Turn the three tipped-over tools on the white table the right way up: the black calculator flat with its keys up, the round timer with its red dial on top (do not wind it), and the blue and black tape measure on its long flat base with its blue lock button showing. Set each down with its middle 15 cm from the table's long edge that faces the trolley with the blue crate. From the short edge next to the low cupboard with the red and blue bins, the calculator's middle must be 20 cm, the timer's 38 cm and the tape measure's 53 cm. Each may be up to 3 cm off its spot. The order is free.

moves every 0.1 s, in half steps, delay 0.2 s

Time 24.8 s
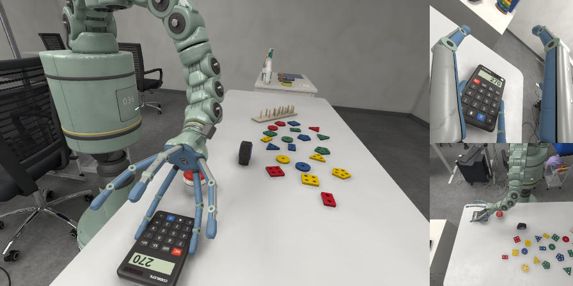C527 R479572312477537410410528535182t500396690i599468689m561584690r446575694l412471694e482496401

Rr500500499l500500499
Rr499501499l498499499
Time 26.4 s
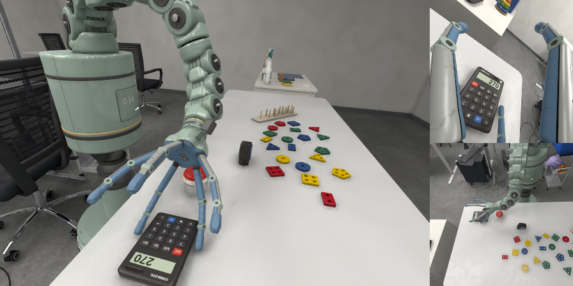C527 R479567312477537410410528534182t500395688i600468689m562585689r438586688l397466687e483491402

R507438524505512475500t500503502i497501502m498497502r502498502l504501503
R513460540508516463500t500503500i497501500m498497500r501499500l502501501
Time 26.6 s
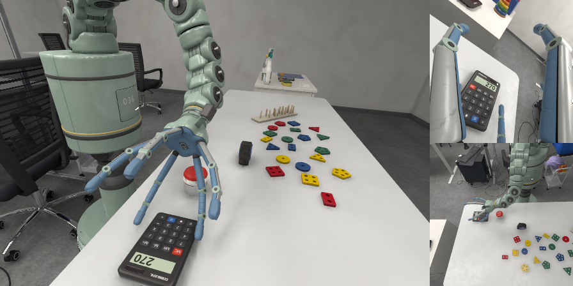C527 R479559313477539411412531536182t500401691i593470692m557579692r442579691l405469691e483482404

R519476552512520458500t500505500i498501499m499499499r501499499l503501500
R525484558514524457500t500508500i494502499m497495499r504494500l507502500
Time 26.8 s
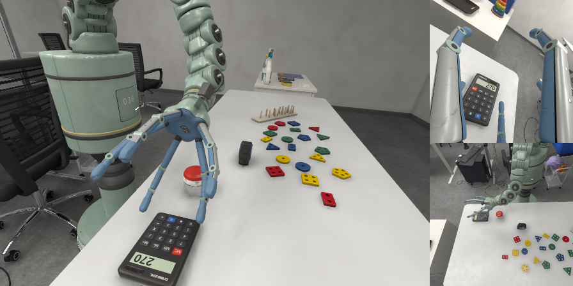C527 R480555318478544413419541541182t500402692i592470692m557578692r443579692l406469692e483474407

R530496565514526457500t500509500r506492500l510503500
R532498568512526458500t500509500i494502500m497495500r504495500l509503500
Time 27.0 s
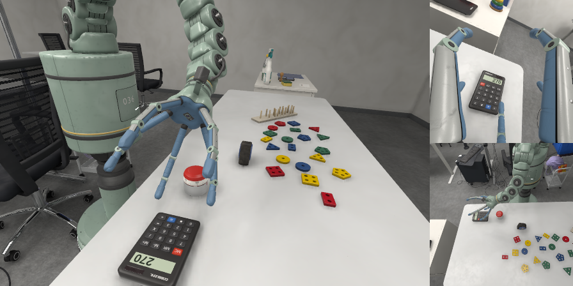C527 R483554324479552417430551550173t500408692i588472692m554575692r445575692l411471692e483468410

R535502573513528459500t500507500l508503499
R539508578515530461500t500506500i493502500m496494500r503495500l504501499
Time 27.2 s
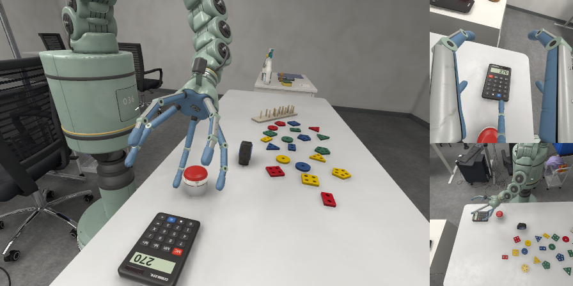C527 R486554331480559421444559558162t500414692i585472691m553572692r449570692l418473692e484463414

R542512580516532463500t500505500i491503500m494492500r505493500l503501500
R544512582516532463500t500506500i494502500m494491500r506491500l505501500
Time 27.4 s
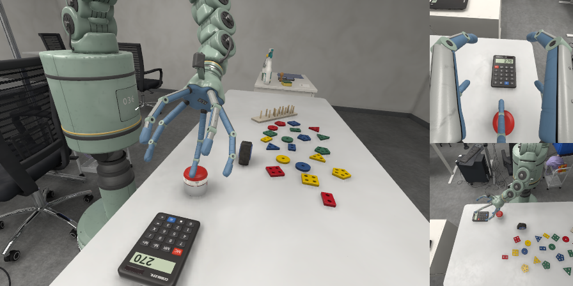C527 R490555340481565427460563566156t500418692i581474692m550569692r450569692l422475692e485459417

R547514584516532463500t500506500i496501500m498497500r502497500
R550516584515534465500t500506500i493502500m497496500r503496500l506502500
